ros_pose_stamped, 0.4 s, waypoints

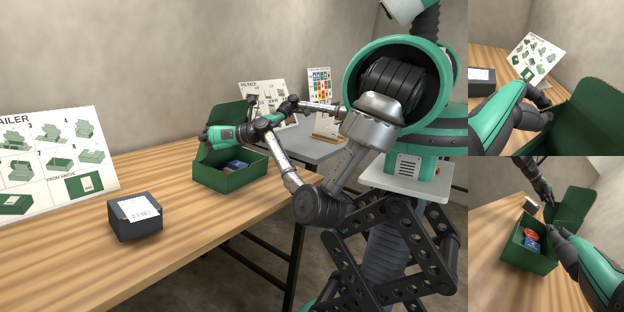R 536 -215 895, 10 38 -92, 23 89 39, 29, tips 55 104 74, 27 143 97, 3 153 102, -18 145 98, -39 122 86. L 582 116 969, 82 -32 -48, -43 -90 -12, 0, tips 15 -41 124, 24 -52 126, 7 -53 125, -10 -42 56, -22 -41 51. Base. Camera -82 905 1308, 53 -77 -36, -81 -59 6
right_pose: {position: {x: 0.5359, y: -0.2153, z: 0.8946}, orientation: {x: 0.122, y: 0.972, z: 0.197, w: 0.025}}
right_gripper: {position: 0.0291}
right_thumb: {thumb_x: 0.0554, thumb_y: 0.1038, thumb_z: 0.0741}
right_index: {index_x: 0.0268, index_y: 0.1432, index_z: 0.0970}
right_middle: {middle_x: 0.0025, middle_y: 0.1528, middle_z: 0.1024}
right_ring: {ring_x: -0.0181, ring_y: 0.1446, ring_z: 0.0975}
right_little: {little_x: -0.0394, little_y: 0.1225, little_z: 0.0856}
left_pose: {position: {x: 0.5823, y: 0.1156, z: 0.9685}, orientation: {x: 0.831, y: -0.220, z: 0.507, w: 0.059}}
left_gripper: {position: 0.0000}
left_thumb: {thumb_x: 0.0151, thumb_y: -0.0412, thumb_z: 0.1237}
left_index: {index_x: 0.0241, index_y: -0.0523, index_z: 0.1257}
left_middle: {middle_x: 0.0069, middle_y: -0.0528, middle_z: 0.1249}
left_ring: {ring_x: -0.0099, ring_y: -0.0423, ring_z: 0.0563}
left_little: {little_x: -0.0216, little_y: -0.0415, little_z: 0.0513}
base: {forward: 0.0000, left: 0.0000, turn_left: 0.000}

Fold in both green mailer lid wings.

right_pose: {position: {x: 0.5255, y: -0.2024, z: 0.8857}, orientation: {x: 0.119, y: 0.973, z: 0.195, w: 0.024}}
right_gripper: {position: 0.0294}
right_thumb: {thumb_x: 0.0562, thumb_y: 0.1039, thumb_z: 0.0741}
right_index: {index_x: 0.0272, index_y: 0.1430, index_z: 0.0970}
right_middle: {middle_x: 0.0055, middle_y: 0.1538, middle_z: 0.1024}
right_ring: {ring_x: -0.0180, ring_y: 0.1442, ring_z: 0.0980}
right_little: {little_x: -0.0394, little_y: 0.1226, little_z: 0.0855}
left_pose: {position: {x: 0.5738, y: 0.1053, z: 0.9621}, orientation: {x: 0.820, y: -0.213, z: 0.529, w: 0.046}}
left_thumb: {thumb_x: 0.0217, thumb_y: -0.0811, thumb_z: 0.0997}
left_index: {index_x: 0.0177, index_y: -0.0302, index_z: 0.1143}
left_middle: {middle_x: 0.0041, middle_y: -0.0333, middle_z: 0.1126}
left_ring: {ring_x: -0.0100, ring_y: -0.0425, ring_z: 0.0560}
left_little: {little_x: -0.0211, little_y: -0.0411, little_z: 0.0517}
